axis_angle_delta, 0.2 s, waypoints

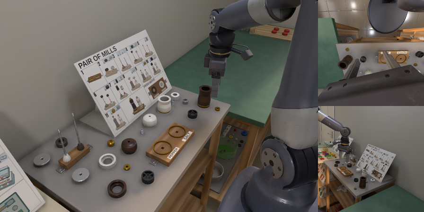R 339 -235 202, -3 -1 -100, -28 96 0, 71. Base. Camera 95 489 648, 45 -68 -58, -83 -55 1

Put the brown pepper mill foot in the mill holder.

position: 1.3 4.7 -1.5; rotation: 0.00 0.07 1.00 8.7; gripper: 7.0
base: 0.0 0.0 0.0
